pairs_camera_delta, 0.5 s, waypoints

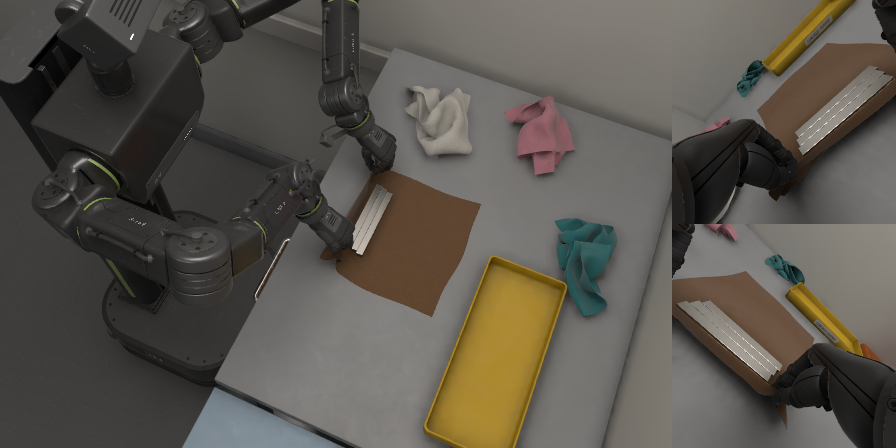R 2 34 1433, -5 45 89, 90 40 -16, 0, tips 9 34 105, 19 42 105, 6 45 105, -8 36 47, -18 35 43. L 84 -118 1514, -5 45 89, -90 -40 16, 0, tips 12 -32 105, 20 -42 105, 6 -42 106, -8 -36 47, -18 -35 43. Base. Camera 2172, -1 -47 -88

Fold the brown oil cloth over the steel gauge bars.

R: position x=+22 y=+8 z=-5 rotation rx=+3.7 ry=-6.8 rz=+3.7 thumb thumb_x=+7 thumb_y=+33 thumb_z=-17 index index_x=-3 index_y=-15 index_z=-7 middle middle_x=-2 middle_y=-14 middle_z=-8 ring ring_x=+0 ring_y=-1 ring_z=+0 little little_x=+0 little_y=+0 little_z=+0 | L: position x=+23 y=+8 z=-5 rotation rx=+3.7 ry=-7.0 rz=+3.7 grip=+1 thumb thumb_x=+4 thumb_y=-32 thumb_z=-17 index index_x=-5 index_y=+16 index_z=-8 middle middle_x=-3 middle_y=+15 middle_z=-9 ring ring_x=+0 ring_y=+0 ring_z=-1 little little_x=+0 little_y=+0 little_z=+0 | base forward=+0 left=+0 turn_left=+0.0
